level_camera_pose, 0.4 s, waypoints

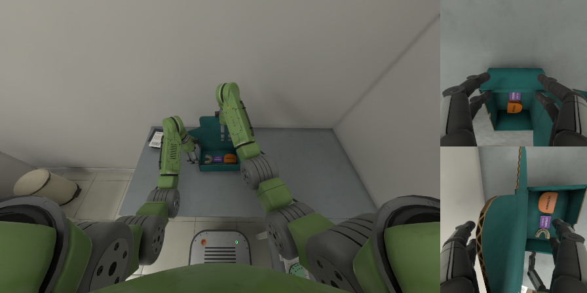R 30 588 537, 0 97 23, 2 23 -97, 126, tips 18 -74 146, 18 74 147, -18 74 147, -18 -74 147. L -132 707 439, 27 96 4, -3 -3 100, 79, tips 19 48 147, 18 -48 147, -18 -49 145, -18 48 146. Base. Head 0 55. Camera 798, 0 82 57, 100 0 0
R507647384500597523502523403126t500500500i500500500m500500500r500500500 L467677360527596504497497600079t500500500i500500500m500500500r500500500 B500500500 E500500

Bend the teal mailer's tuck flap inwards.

R508651376500597524502524403126t500499500i500499500 L467679359526597505498495600080m500501503r500499500
